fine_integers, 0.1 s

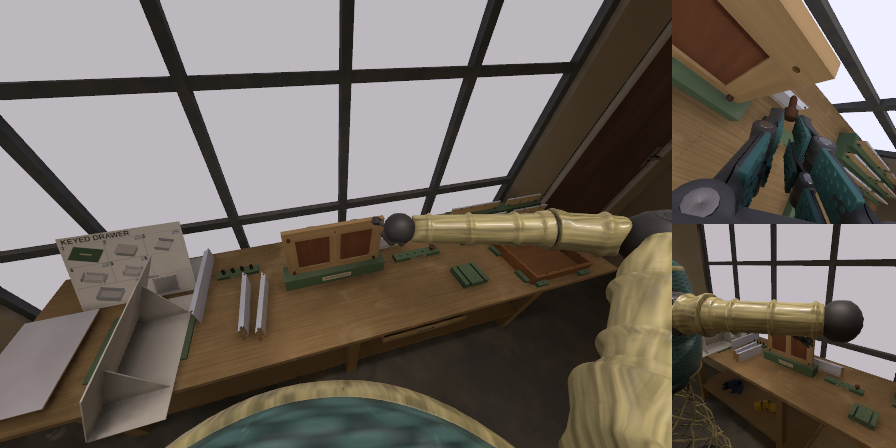R 729 -265 1088, 65 -20 -74, 35 -78 52, 13. Base. Head -5 41. Camera 134 -7 1675, 75 -6 -66, -8 -100 0
72910,-26530,108791,24976,7320,8422,1252,0,0,0,-791,7143

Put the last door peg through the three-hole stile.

73003,-24384,109058,25304,5271,10326,11,-3,0,-4,-820,7147
